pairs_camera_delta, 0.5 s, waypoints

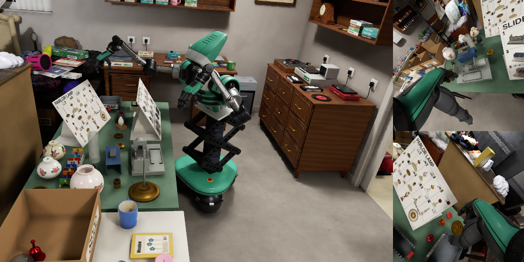R -623 -402 2055, -7 88 48, -92 12 -36, 36, tips 15 11 124, 15 82 125, 6 44 74, -10 40 66, -21 39 60. L -47 -146 1685, -9 88 46, 80 -21 56, 96, tips 15 12 123, 21 -106 124, 4 -106 125, -13 -107 122, -28 -104 102. Base. Camera 1701, 8 -88 -46

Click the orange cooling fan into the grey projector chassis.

R: position x=+1 y=+0 z=-1 rotation rx=+0.0 ry=+0.0 rz=+0.1 thumb thumb_x=+0 thumb_y=-1 thumb_z=+0 index index_x=+0 index_y=+0 index_z=+0 middle middle_x=+0 middle_y=+0 middle_z=+1 ring ring_x=+0 ring_y=+0 ring_z=+0 little little_x=+0 little_y=+0 little_z=-1 | L: position x=+1 y=+1 z=-1 rotation rx=+0.0 ry=+0.6 rz=-0.1 | base forward=+4 left=-29 turn_left=+1.9
